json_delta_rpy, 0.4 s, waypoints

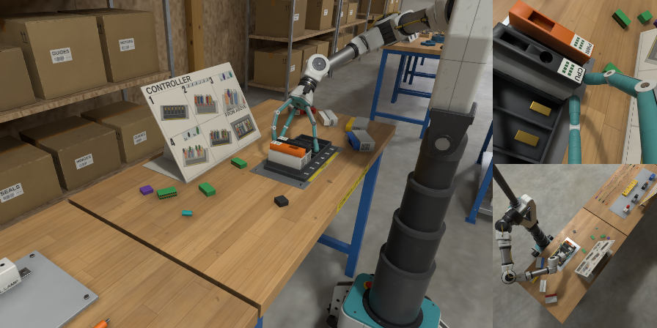R 452 53 932, 4 73 -69, 100 -3 2, 97, tips 0 -125 186, 17 10 199, -17 10 199. Base. Camera -15 967 1398, 48 -74 -48, -83 -55 2

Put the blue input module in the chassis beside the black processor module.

{"arm": {"position": {"x": -16.1, "y": -65.4, "z": 46.2}, "rotation": {"roll": -6.2, "pitch": 6.8, "yaw": -2.2}, "thumb": {"thumb_x": 0.0, "thumb_y": 0.5, "thumb_z": 0.0}, "index": {"index_x": 0.0, "index_y": -0.1, "index_z": -0.1}, "middle": {"middle_x": 0.2, "middle_y": 0.0, "middle_z": 0.0}}}
